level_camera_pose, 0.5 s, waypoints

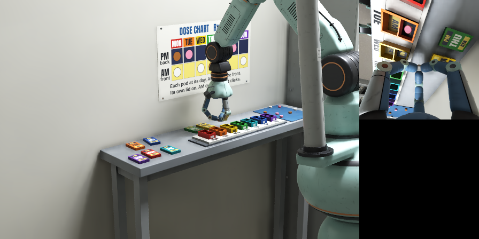R 133 528 1818, 0 100 1, -49 -1 87, 8, tips 0 -12 132, 10 6 132, -11 6 133. Base. Camera 1416, 0 28 96, 100 2 0
R533632705500600501451499587008t500500500i500500500m500500500 B500500500

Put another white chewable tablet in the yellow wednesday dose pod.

R542632691500600501451499587000t500504497i494496496m506496496
